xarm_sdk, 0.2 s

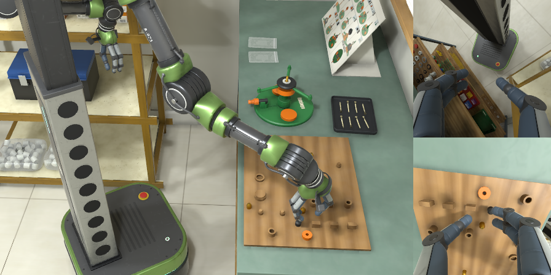R 388 -689 925, 0 1 -100, -95 32 1, 35, tips 0 -27 146, 12 25 147, -12 25 146. L 116 188 962, -9 -39 -92, -24 90 -36, 49, tips 0 34 146, 12 -32 146, -12 -33 147. Base. Camera -291 -1390 2118, 33 64 -69, 89 -46 -1
right.set_servo_cartesian([387.7, -688.8, 924.8, 179.7, 0.7, -108.6])
right.set_gripper_position(234)
right.move_thumb(0.0, -26.7, 145.5)
right.move_index(11.5, 25.4, 146.8)
right.move_middle(-11.5, 24.8, 146.2)
left.set_servo_cartesian([115.9, 187.8, 961.5, -158.6, -10.3, -168.9])
left.set_gripper_position(332)
left.move_thumb(0.0, 33.7, 145.6)
left.move_index(11.5, -32.4, 146.2)
left.move_middle(-11.5, -32.9, 146.7)
base.move(0.0, 0.0, 0.0)

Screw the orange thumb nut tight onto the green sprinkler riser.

right.set_servo_cartesian([371.1, -722.3, 916.6, 179.7, 0.2, -115.6])
right.set_gripper_position(231)
right.move_index(11.5, 25.6, 146.7)
right.move_middle(-11.5, 24.0, 146.1)
left.set_servo_cartesian([116.0, 187.9, 961.5, -158.5, -10.4, -168.9])
left.set_gripper_position(336)
left.move_thumb(0.0, 34.0, 145.6)
left.move_index(11.5, -32.7, 146.2)
left.move_middle(-11.5, -33.5, 146.7)
base.move(0.0, -0.2, 0.0)
